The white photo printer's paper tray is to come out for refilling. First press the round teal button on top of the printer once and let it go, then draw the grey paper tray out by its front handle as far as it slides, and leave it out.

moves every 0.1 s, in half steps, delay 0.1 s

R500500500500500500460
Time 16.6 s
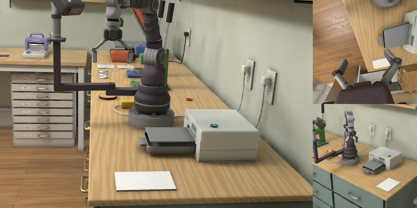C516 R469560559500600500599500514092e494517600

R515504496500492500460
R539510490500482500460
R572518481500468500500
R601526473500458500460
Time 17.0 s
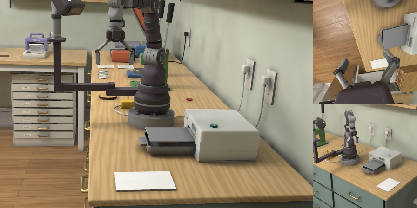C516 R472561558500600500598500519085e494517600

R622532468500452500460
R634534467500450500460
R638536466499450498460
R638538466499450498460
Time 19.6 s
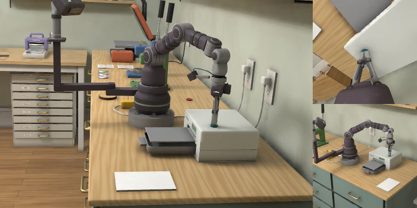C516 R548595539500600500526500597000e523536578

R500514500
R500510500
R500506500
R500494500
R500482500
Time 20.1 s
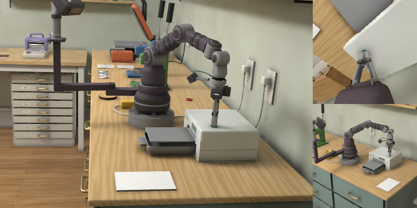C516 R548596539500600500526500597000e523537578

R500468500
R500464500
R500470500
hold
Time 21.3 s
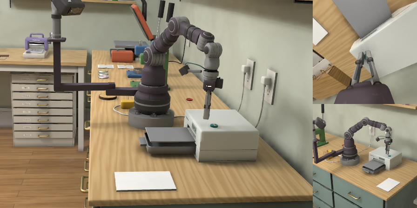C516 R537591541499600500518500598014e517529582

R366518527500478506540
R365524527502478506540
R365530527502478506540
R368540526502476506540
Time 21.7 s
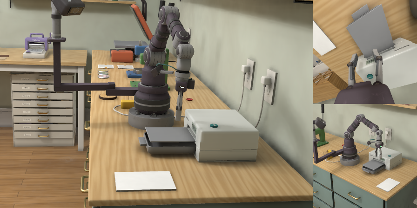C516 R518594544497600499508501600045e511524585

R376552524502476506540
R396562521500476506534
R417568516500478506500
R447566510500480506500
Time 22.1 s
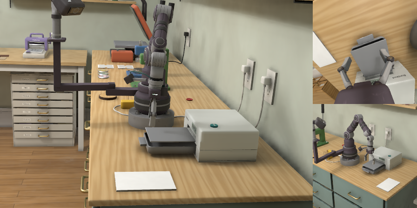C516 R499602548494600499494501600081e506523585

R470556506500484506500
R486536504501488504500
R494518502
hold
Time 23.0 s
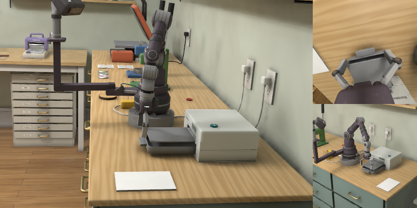C516 R494611549492600499485500599092e505528579

R500542500498502501500
R500536500
R500526500
R500516500
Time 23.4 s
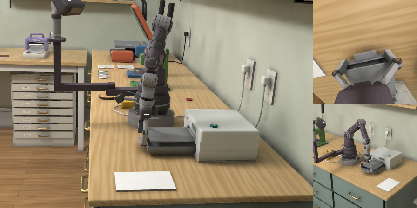C516 R494618549491600498486500599092e506532576

hold
hold
hold
hold
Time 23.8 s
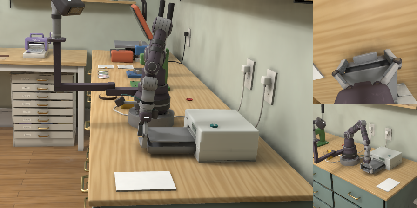C516 R494620549491600498486501599092e506533575

R500500500501500502460
R500500500501500502460
R500500500500500500460
hold
R500500500500500500460
R500500500500500500460
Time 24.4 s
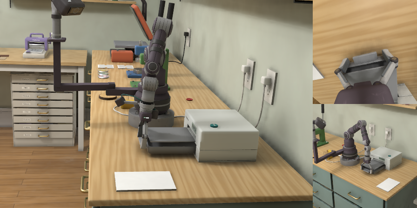C516 R494620549491600498486500599077e506533575

R500500500500500500460
R500500500500500500460
R500500500500500500490
R500500500500500500490
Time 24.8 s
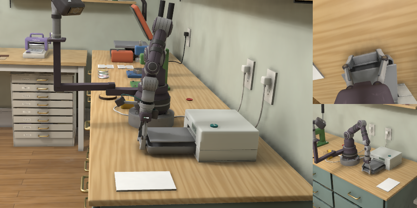C516 R494620549491600498486500599059e506533575

R494500500500500500490
R485500498
R465500495
R444500492
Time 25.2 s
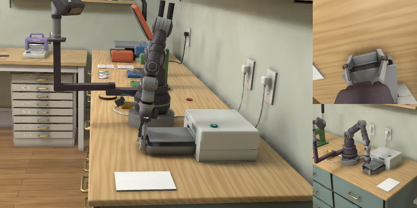C516 R494620549491600498486500599059e506533575

R418500488
R395500484
R378500483
R367498481
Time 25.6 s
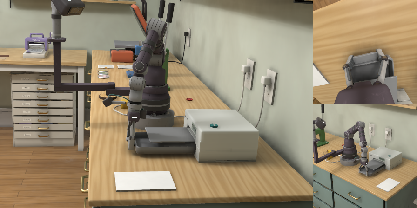C516 R483620547492600499485500599059e500535573

R365498482
R365498482
R374498484499502502500
R384498485499500502500
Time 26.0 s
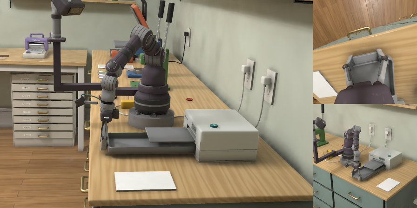C516 R462620544492600499485500599059e488541571

R401498487
R422498487
R442498491
R457498493498500501500
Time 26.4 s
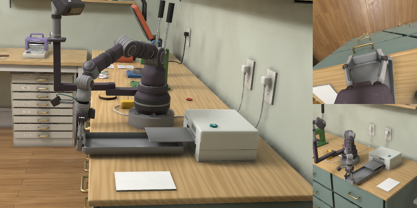C516 R445620542492600499485500599059e477550573

R467498494
R478498493
R486498495
R493498496
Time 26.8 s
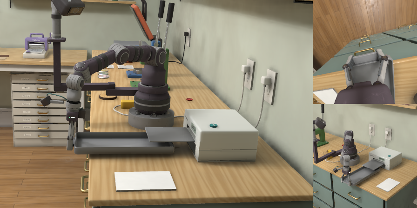C516 R439620541492600499485499599059e471557575

hold
hold
hold
R499498496499500502533
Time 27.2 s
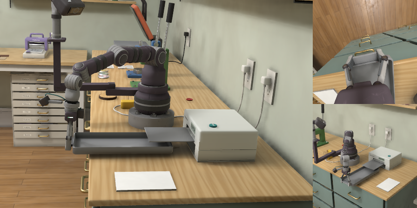C516 R439620541492600499485500599059e471557575

R499496496
R499492496
R501488498
R501474498
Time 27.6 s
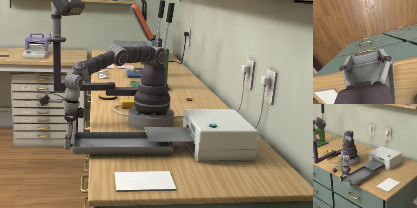C516 R438619541491600499485500599073e471557575

R502458499
R500436500
R500420500
R500414500
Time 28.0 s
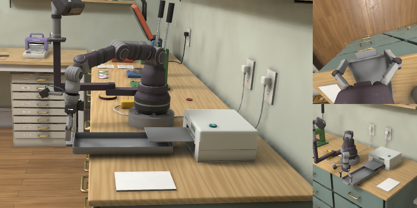C516 R439612541491600499485500599092e472553576

R502416499
R500432500
R501452502
R500472500
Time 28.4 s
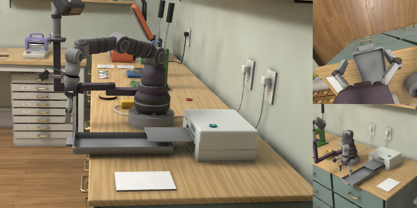C516 R439599540491600498485500599092e472547577

hold
hold
hold
hold
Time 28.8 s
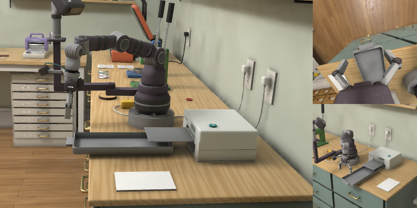C516 R439597540491600499485500599092e472547578

hold
hold
hold
hold
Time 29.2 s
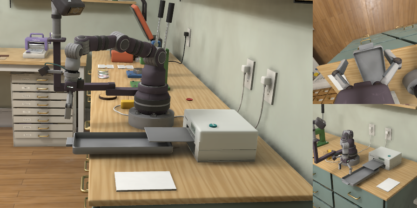C516 R439597540491600499485500599092e472547578

hold
hold
hold
hold
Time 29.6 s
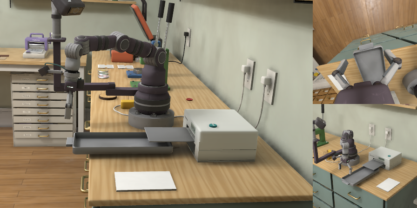C516 R439597540491600499485500599092e472547578

done
